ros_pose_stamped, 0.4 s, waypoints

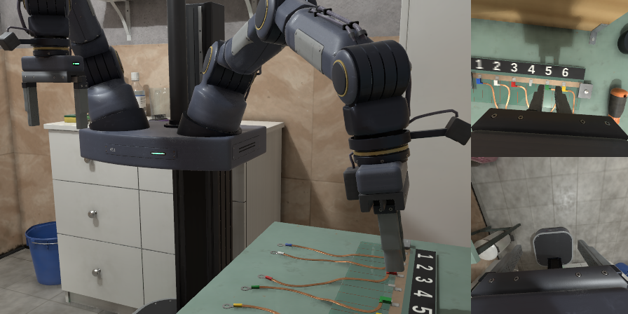R 445 13 201, 0 0 -100, 0 -100 0, 110. L 544 639 71, -1 18 -98, 100 1 0, 21. Camera 1097 670 295, -90 -39 -19, -40 92 -1
right_pose: {position: {x: 0.4452, y: 0.0130, z: 0.2014}, orientation: {x: 1.000, y: 0.000, z: -0.001, w: 0.001}}
right_gripper: {position: 0.1100}
left_pose: {position: {x: 0.5442, y: 0.6389, z: 0.0713}, orientation: {x: -0.701, y: -0.707, z: -0.062, w: 0.065}}
left_gripper: {position: 0.0210}

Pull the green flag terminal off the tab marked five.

right_pose: {position: {x: 0.4452, y: 0.0131, z: 0.2014}, orientation: {x: 1.000, y: 0.000, z: -0.001, w: 0.000}}
left_pose: {position: {x: 0.5391, y: 0.6384, z: 0.0200}, orientation: {x: -0.704, y: -0.705, z: -0.063, w: 0.064}}
